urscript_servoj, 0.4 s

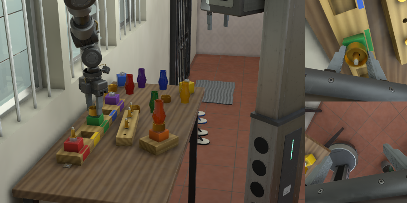R joints 91 46 -111 96 -70 -1 139, 515 -367 1057, 0 0 -100, 0 -100 0, 110. L joints 70 62 -122 97 -41 -15 -143, 365 477 887, 0 0 -100, -99 -11 0, 43. Torso joints 945. Base. Camera -908 1288 1511, 70 -61 -37, -65 -76 -1
servoj([1.5854, 0.8100, -1.9302, 1.6744, -1.2229, -0.0248, 2.4291]) # right
rq_move(0) # right
servoj([1.2219, 1.0903, -2.1250, 1.6959, -0.7227, -0.2535, -2.4905]) # left
rq_move(155) # left
set_torso([0.945])
set_base([0.000, 0.000, 0.0000])

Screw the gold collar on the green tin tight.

servoj([1.5857, 0.8105, -1.9301, 1.6756, -1.2231, -0.0251, 2.4297]) # right
servoj([1.1688, 1.1047, -2.0390, 1.6927, -0.7583, -0.2656, -2.0262]) # left
rq_move(121) # left
set_base([0.000, 0.000, -0.0002])
